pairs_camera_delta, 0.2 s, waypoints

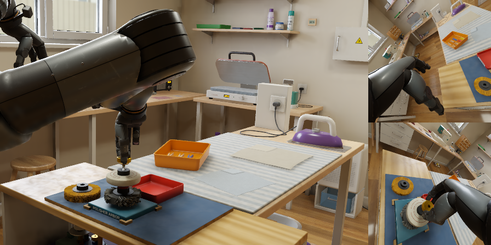R -155 85 1056, -4 98 19, -19 -19 96, 28, tips 17 25 123, 26 69 124, 6 70 124, -13 42 57. L -423 -144 1139, -4 98 19, -30 17 -94, 96, tips 17 13 122, 29 -106 123, 6 -107 125, -18 -107 121. Camera 1291, 4 -98 -19

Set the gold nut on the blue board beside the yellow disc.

R: position x=-3 y=-14 z=+5 rotation rx=+0.1 ry=+0.0 rz=+0.0 grip=-14 thumb thumb_x=+2 thumb_y=+19 thumb_z=-5 index index_x=-1 index_y=-8 index_z=-2 middle middle_x=+0 middle_y=-8 middle_z=-3 ring ring_x=+0 ring_y=+0 ring_z=+0 | L: position x=+0 y=+0 z=+0
